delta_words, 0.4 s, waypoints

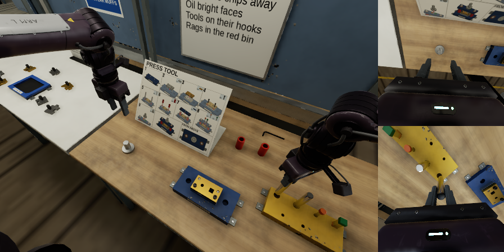R 303 517 234, 0 100 0, -94 0 -34, 19. L -251 444 473, 0 100 0, 86 0 -51, 49. Base. Camera 667, 0 75 66, 100 0 0

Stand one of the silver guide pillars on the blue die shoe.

R left 147 up 25 away 26 tipaway 0 close 19 L left 1 down 1 tipaway 0 B500500500
